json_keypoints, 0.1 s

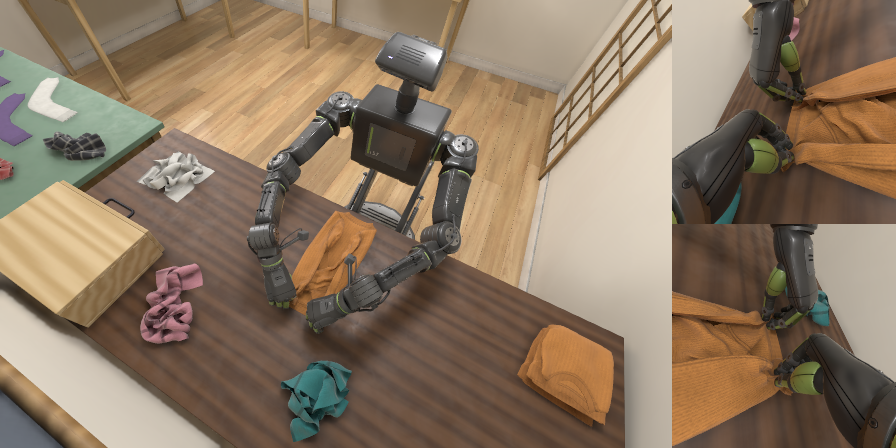R 666 -52 18, 1 0 -100, 61 79 0, 0, tips 14 40 126, 22 52 126, 1 52 126, -13 47 122, -28 49 109. L 668 61 17, 1 0 -100, -60 80 -1, 0, tips 16 -41 125, 23 -56 126, 7 -53 126, -12 -48 121, -27 -50 109. Base. Camera 899 188 886, -51 -23 -83, -48 88 5
{"right": {"points": [665.1, -51.2, 138.5, 659.8, -59.5, 18.5, 672.0, -43.7, 18.5], "thumb": [13.5, 40.1, 125.9], "index": [22.0, 52.4, 126.2], "middle": [1.0, 52.2, 125.9], "ring": [-12.8, 46.6, 122.0], "little": [-27.9, 49.3, 109.5]}, "left": {"points": [666.3, 60.8, 136.6, 661.9, 68.6, 16.5, 673.9, 52.6, 16.7], "thumb": [16.1, -40.6, 124.9], "index": [22.5, -55.8, 125.6], "middle": [7.0, -53.2, 126.3], "ring": [-12.4, -47.9, 121.3], "little": [-27.0, -49.5, 109.3]}, "base": [0.0, 0.0, 0.000]}

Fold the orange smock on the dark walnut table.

{"right": {"points": [666.2, -53.3, 134.5, 660.1, -62.2, 14.6, 672.7, -46.0, 14.5], "thumb": [21.1, 89.7, 98.0], "index": [17.7, 25.4, 112.3], "middle": [5.3, 36.9, 118.2], "ring": [-12.7, 46.5, 122.0]}, "left": {"points": [666.6, 61.3, 131.8, 661.4, 69.4, 11.8, 673.5, 53.5, 11.8], "thumb": [21.6, -83.6, 98.2], "index": [19.2, -33.1, 114.6], "middle": [4.8, -38.4, 118.2], "ring": [-12.4, -46.8, 121.2], "little": [-28.0, -48.5, 109.3]}, "base": [-0.1, -0.1, 0.000]}
